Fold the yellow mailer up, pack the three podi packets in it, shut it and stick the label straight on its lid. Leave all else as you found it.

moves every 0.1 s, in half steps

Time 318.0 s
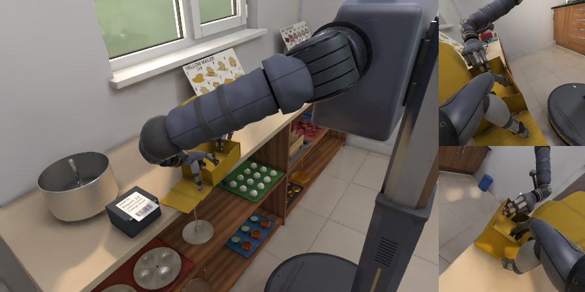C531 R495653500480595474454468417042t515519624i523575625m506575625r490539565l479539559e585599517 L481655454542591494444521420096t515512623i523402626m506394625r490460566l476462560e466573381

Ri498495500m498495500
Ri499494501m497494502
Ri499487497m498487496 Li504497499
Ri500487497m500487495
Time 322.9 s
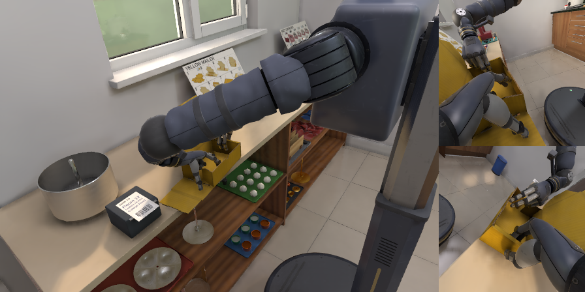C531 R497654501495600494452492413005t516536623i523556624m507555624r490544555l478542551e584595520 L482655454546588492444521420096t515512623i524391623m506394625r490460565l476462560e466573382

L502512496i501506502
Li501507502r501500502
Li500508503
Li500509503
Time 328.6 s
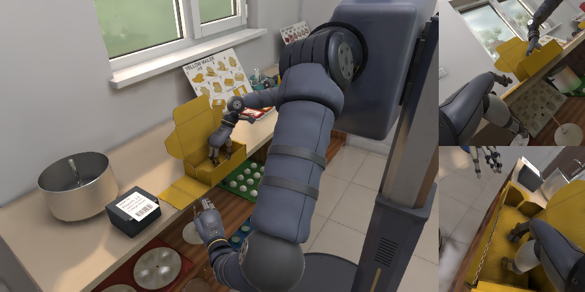C531 R493660485501600498425500434039t516519625i524573625m506573625r490541566l479539559e586601514 L481667413472562573517579440096t515512623i524394624m506394625r490460566l478461559e516595321

R508520498500492500500 L503568486522482501500
R510520499498492499500t500502500 L495582497513486500500
R510520499498492499500 L494568503507492499500
Rt501502500 L496532503503496499500
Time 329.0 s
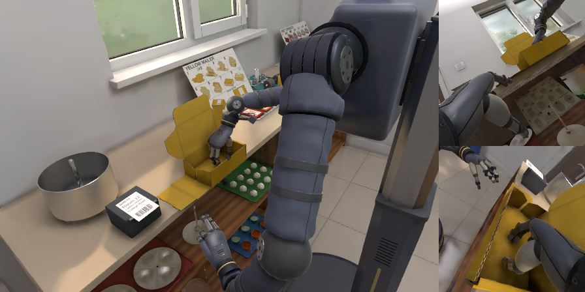C531 R493660485501600499429500430038t514520624i523573625m506573625r490541566l478539560e585600515 L481683411462549578523587456096t515512623i524394624m506394625r490460566l478461559e522610337

Rt501502500
hold
Rt501503500i501500500
hold
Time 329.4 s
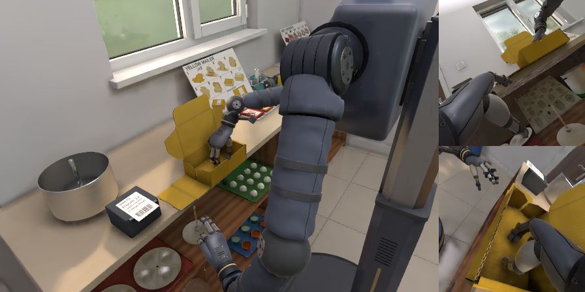C531 R493660485501600499429500430038t514520624i524573625m506573625r490541566l478539560e585600515 L481683410461550578523587456096t515512623i524394624m506394625r490460566l478461559e523611338

hold
Rt502503500 L497502501
L496502500
hold
Rm501500501
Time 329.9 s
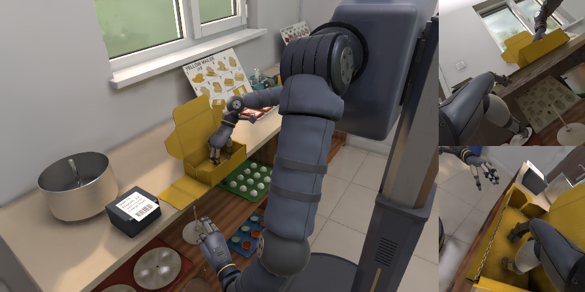C531 R493660485501600499429500430038t514520624i524573625m506573625r490541566l478539560e585600515 L480684410461550578523587456096t515512623i524394624m506394625r490460566l478461559e523611338

Rt502504500 L499500502
hold
R511518497499496497500t502504500
R515518494502494496500
R516516491503492495500t503504500
R519516490501492494500
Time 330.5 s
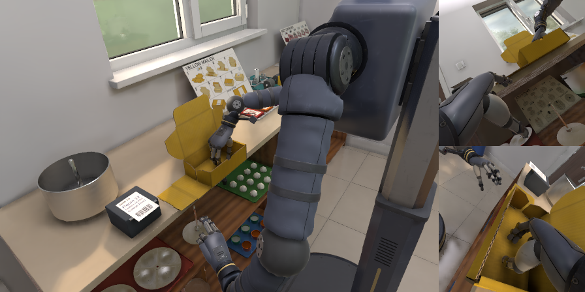C531 R494660484501600501431501427035t515522624i524573625m506572625r490541566l478539560e585600515 L480684411461550577523587456096t515512623i524394624m506394625r490460566l478461559e523611338

R520516493503492495500t501501500m500502501
R519514494504492493500t499498500
R514514496t498497500m500503501
hold
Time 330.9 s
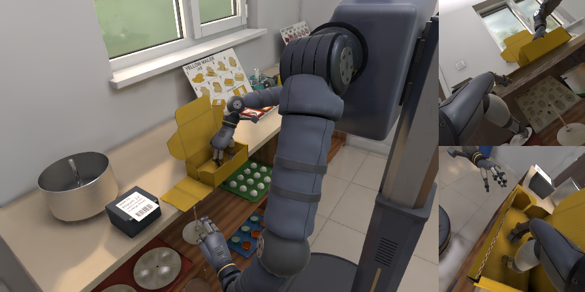C531 R496660483503600501434503425035t516522624i524572625m506572625r490541566l478539560e585600515 L480684410461550577523587456096t515512623i524394624m506394625r490460566l478461559e523610338

Rm500503501
R509514500502498496500i501502501m500504501
R510514499m501504502
R513514498m501504502
R515516492499498497500 L496500503
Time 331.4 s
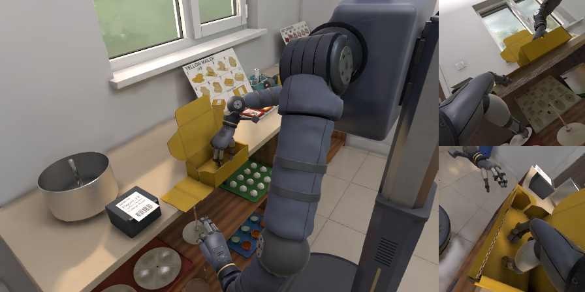C531 R497660482502600501435502424036t515521624i524572625m506573625r490541566l478539560e586600515 L480684411461550577523587456096t515512623i524394624m506394625r490460566l478461559e523610338

R518516492498498499500m501504501 L474500515500504500500
R518516492498500499500i501502501 L453498529500510500500
R510518499499504497500i501502501 L442498537500512500500
R503520504500508496500 L445500534498510499500
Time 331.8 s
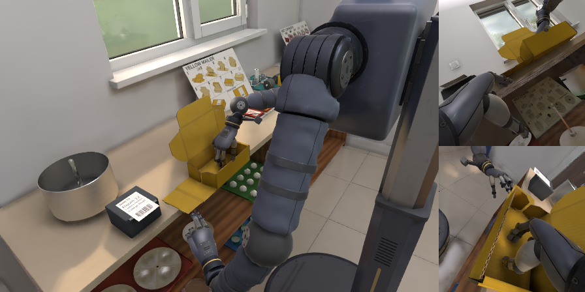C531 R498660481501600499433500426037t514521624i524572626m507574625r490541566l478539560e588601515 L470683417466550580520587455096t515512623i524394624m506394625r490460566l478461559e516611343

R503522504m500503501 L464500519
R503522504502502496500 L487500507500502500500
Rt502500500i500504500
Rm499503501
Ri499505501m499503502
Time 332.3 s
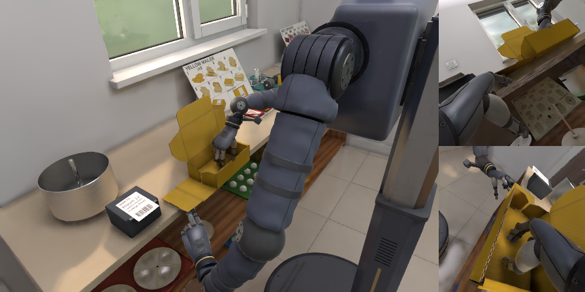C531 R498660481501600499432500427037t514520624i525572625m507574625r490541566l478539560e588601515 L468683418468550581519587454096t515512623i524394624m506394625r490460566l478461559e513612347

Rt503501501
R504520505501502498500i499505501m499503502 L497504501
Rm499503502
hold
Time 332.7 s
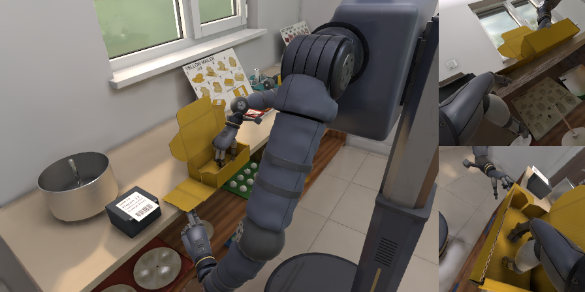C531 R498660481501600499431500427038t514521625i523574626m506574625r490541566l478539560e589601515 L468683418468550581519587454096t515512623i524394624m506394625r490460566l478461559e513612347

Rt503500500
Ri500503500
Rt504501500m499502501
Ri500502500 L497484501t500492501i500510501m500508500
L496450500498498499500t500489501i500514501m500512500
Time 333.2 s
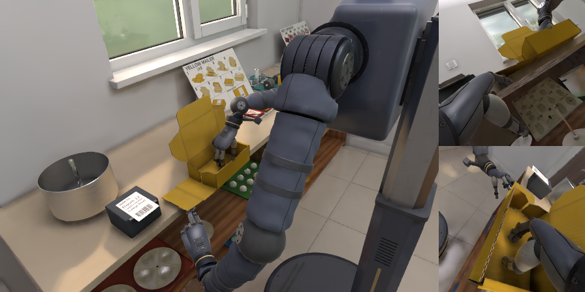C531 R498660481501600499431500427039t515520624i523575626m506574625r490541566l478539560e589601515 L468682418468550581519587454096t515511623i524397625m506395626r490460566l478461559e513611345

L493428501493502496500t500487501i500513500m500511500
L493424505486512492500t500487500i500511500m500511500
Ri501500500m500501501 L493430510480518491500t500488500i500512500m500512500e450422432
L495434513475522491500t500487500i500512500m500512500
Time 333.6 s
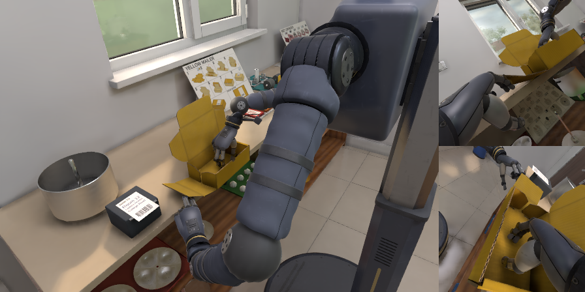C531 R498660481501600499431500427039t515520624i524575626m506574625r490541566l478539560e588601515 L467667419475559577520581444067t515494624i524414626m506411626r490460566l478461559e507597328

Ri500499500 L498438517477524492500t500487500i500511500m500512500
Rm500501501 L500444521481528494500t500495500i500505500m500505500
L502450522482530495500t500497500i500503500m500506500
Ri500499500 L501450523484530496500t500498500
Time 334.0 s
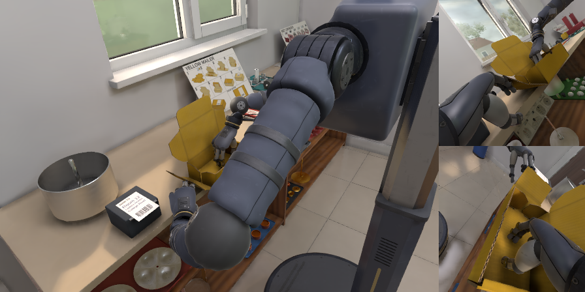C531 R498660481501600499431500427039t515520624i524575625m506573625r490541566l478539560e588601515 L468653423495573568508568428046t515484624i524425625m506423626r490460566l478461559e495582322

Ri500498500 L501454528485532499500t500494500i500504500m500504499
Rt503502500 L502460530485532499500t501483497i499509498m500509497r500500497l501499498
Rm501501501 L503464533485532499500t500499500i500499500m500500499r500499500l501500500
L503468536485532499500
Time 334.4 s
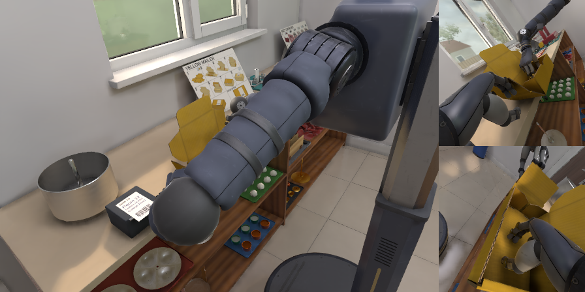C531 R497660481501600499431500427039t515520624i524574626m506573625r490541566l478539560e588601515 L469645429511580559490560421031t515475623i523429625m506429624r490460565l479461559e485572326

Ri499497499 L504470539484530500500m500495502r500500502
Rt503503500 L507472542483530502500
L508474548483530502500i500497500
Rt502503500i500500501 L511476551483530502500i500498500
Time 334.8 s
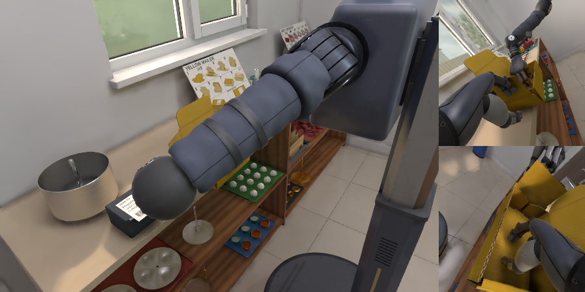C531 R497660481501600500431500427037t516520624i523572625m507573625r490541566l478539560e588601515 L472639438521587545470549418041t515481624i524424625m506426625r490460566l479461559e476568334

Ri500501501m500501502 L509482539487524502500i500499500
L501492519495512502500i500501500
hold
Rt501503500i501501500m499501501 L498502499
